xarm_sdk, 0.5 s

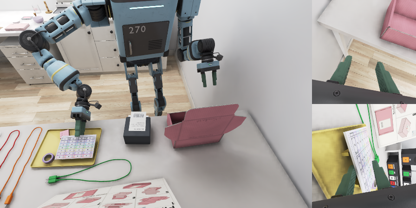R 521 -427 48, 87 -20 -44, 43 -9 90, 34. L 418 282 116, 62 0 -79, 0 -100 0, 50. Base. Camera 992 -194 693, -65 19 -74, 27 96 1
right.set_servo_cartesian([520.7, -426.5, 47.6, 116.2, 0.5, 77.1])
right.set_gripper_position(266)
left.set_servo_cartesian([418.3, 282.5, 116.4, -179.9, -38.0, 0.2])
left.set_gripper_position(387)
base.move(0.0, 0.0, 0.0)

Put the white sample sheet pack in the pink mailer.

right.set_servo_cartesian([516.9, -425.1, 79.5, 115.6, 0.7, 77.1])
right.set_gripper_position(2)
left.set_servo_cartesian([418.3, 282.5, 116.5, -179.9, -38.0, 0.2])
base.move(-0.1, 0.0, 0.0)
